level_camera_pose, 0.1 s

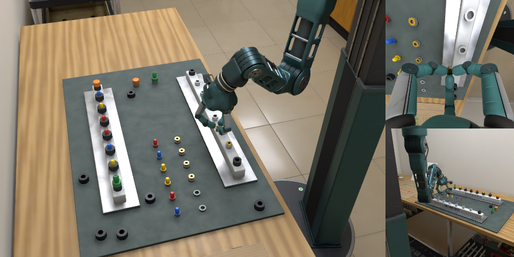R 74 835 956, -1 100 0, 99 1 -14, 11, tips 0 -14 136, 12 7 136, -12 7 137. Base. Camera 1804, 0 66 75, 100 0 0
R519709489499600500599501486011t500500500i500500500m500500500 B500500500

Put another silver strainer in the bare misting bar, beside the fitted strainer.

R522709497500600500599500485000t500504497i495496496m506496496
